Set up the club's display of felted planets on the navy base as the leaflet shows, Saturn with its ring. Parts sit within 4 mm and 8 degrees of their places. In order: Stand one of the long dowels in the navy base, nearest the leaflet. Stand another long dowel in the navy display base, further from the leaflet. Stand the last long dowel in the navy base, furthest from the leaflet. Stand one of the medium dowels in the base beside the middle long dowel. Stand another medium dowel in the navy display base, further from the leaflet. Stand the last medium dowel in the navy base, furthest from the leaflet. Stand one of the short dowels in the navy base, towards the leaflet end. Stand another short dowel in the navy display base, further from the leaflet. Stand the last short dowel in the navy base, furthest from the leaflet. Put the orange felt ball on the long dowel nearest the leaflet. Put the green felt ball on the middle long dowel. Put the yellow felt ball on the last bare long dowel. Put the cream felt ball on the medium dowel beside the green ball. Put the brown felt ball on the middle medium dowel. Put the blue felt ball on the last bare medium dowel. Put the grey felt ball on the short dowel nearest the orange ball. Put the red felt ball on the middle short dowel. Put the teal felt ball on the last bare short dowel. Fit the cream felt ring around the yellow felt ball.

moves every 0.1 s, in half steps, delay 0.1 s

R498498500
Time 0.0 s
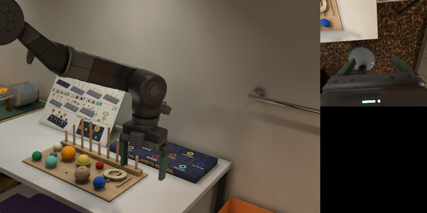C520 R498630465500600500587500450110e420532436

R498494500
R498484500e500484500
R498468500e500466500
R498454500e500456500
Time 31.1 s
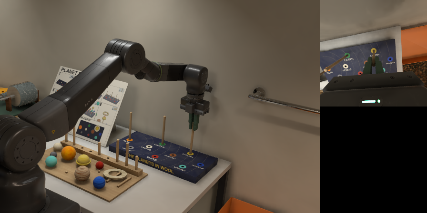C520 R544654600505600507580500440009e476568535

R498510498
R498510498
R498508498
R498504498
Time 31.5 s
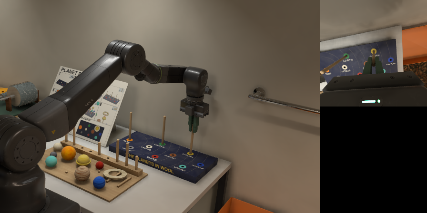C520 R544656600505600507580500440009e476569535

hold
hold
R498500498500500500513
hold
hold
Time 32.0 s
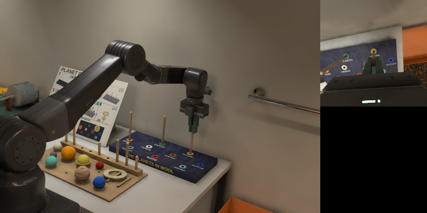C520 R544657600505600507580500440021e477570535

hold
R498494500
R498482500
R498468498
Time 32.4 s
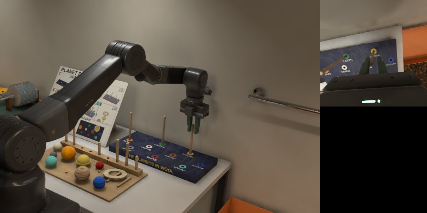C520 R544656600505600507580500440022e476569535

R498448498
R488436498500500500503
R454444499
R416464501500498500500
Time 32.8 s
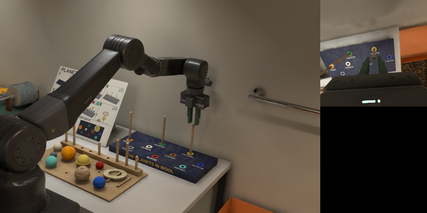C520 R542646600505600507580500440023e475565534

R394480502500496500500
R390492500500494500500
R390500500500492500500
R390502500500492500500
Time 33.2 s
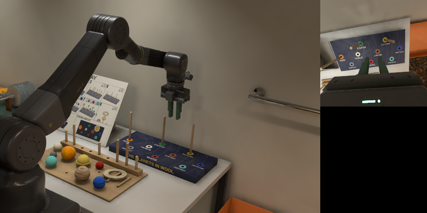C520 R518643601505600507583500444025e460547531

R388502500500490500500
R388502500500490500500
R390502502500490502500
R392504502500490502500
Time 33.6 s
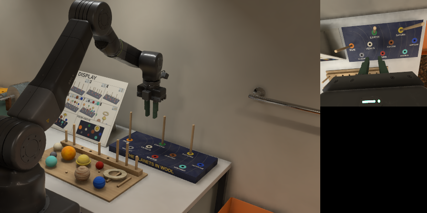C520 R497644601505600508586500449025e450540530

R390504500500490500500
R390504500500490500500
R390504500500490500500
R392504500500490502500
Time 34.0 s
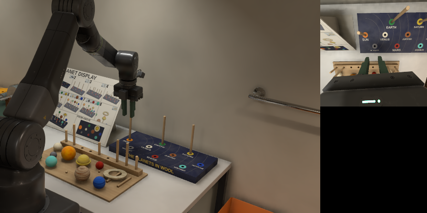C520 R471645601505600508590499456025e435533528

R390504500500492502500
R390502500500492500500
R390504500500492500500
R392506500500492502500
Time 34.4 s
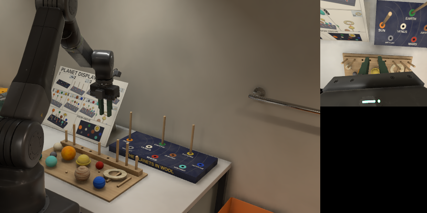C520 R450646601504600508592499461025e426531527

R396510500500494502500
R402514499500494500500
R418518499
R436522499
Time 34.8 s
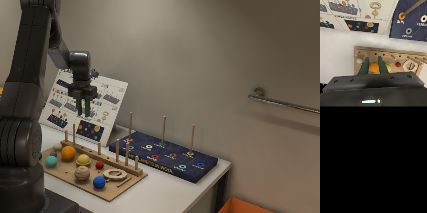C520 R428649602504600508594499465025e415530527

R460522499
R480520496
R494510496
hold
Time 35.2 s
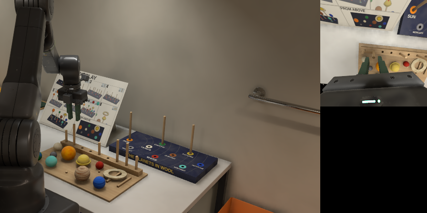C520 R421654601504600508594499465025e410532529

R500498498
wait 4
R504498496
hold
hold
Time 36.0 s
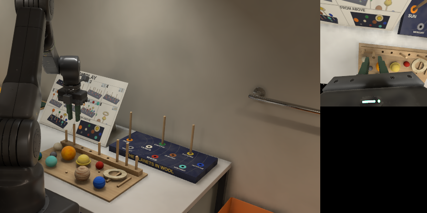C520 R421654601503600508594500465025e410532529

R500498498
hold
R500508498
R500524498
R500540498
R500550496
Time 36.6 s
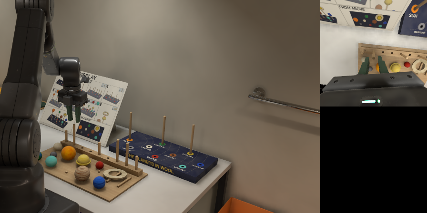C520 R421656602503600508594500465025e410534530

R500546496
R500534496
R500516498
R502506496
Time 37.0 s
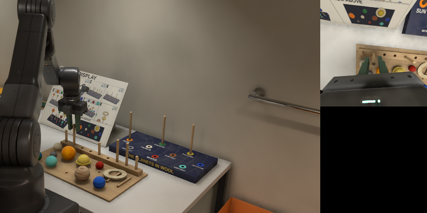C520 R421666601503600508594500465025e409539535

hold
R500498498500500502475
hold
hold
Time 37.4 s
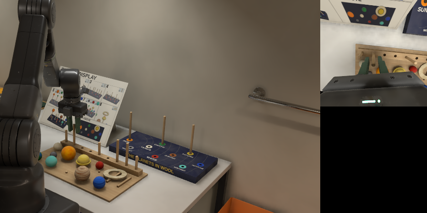C520 R421667601503600508594500465025e409539535

hold
hold
hold
hold
